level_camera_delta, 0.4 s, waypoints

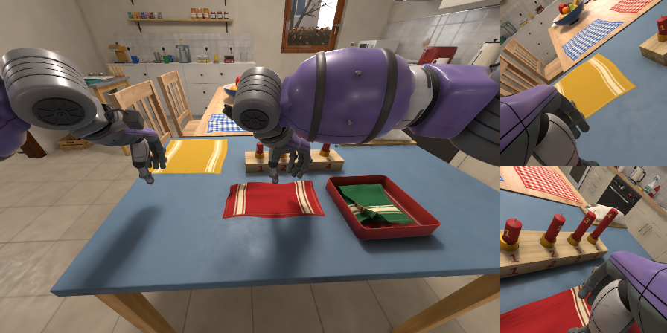R 83 260 340, 0 100 0, 78 -1 63, 40, tips 15 19 124, 21 75 125, 4 75 125, -13 75 121. L -223 239 325, 0 100 0, 3 0 -100, 40, tips 15 -19 125, 21 -75 125, 4 -74 126, -13 -75 122. Base. Camera 339, 0 57 82, 100 0 0

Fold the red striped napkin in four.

R485510496500555500501t500499499i500500501m500500500r500500500 L432498513500500500501t500500500i500500501m500501500r500500500 B500500500
